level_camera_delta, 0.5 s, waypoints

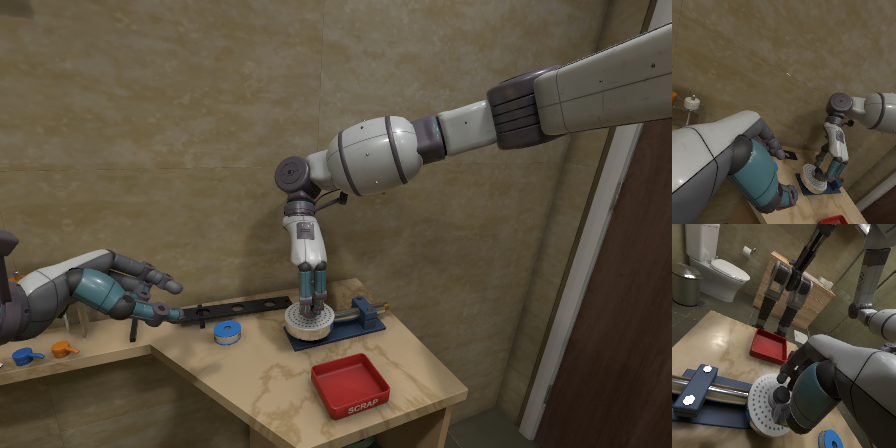R -29 386 619, 1 100 1, 13 0 -99, 33, tips 22 31 153, 34 86 154, 8 84 154. L -221 282 431, 78 49 38, 41 4 -91, 29, tips 21 -24 153, 22 -92 154, 8 -54 93. Base. Camera 476, 2 33 94, 100 -6 0

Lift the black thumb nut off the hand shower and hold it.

R503500500500620502499t500501500i500500501m501500500 L500500500500500500501t500501500i500501500m500500500 B500500500
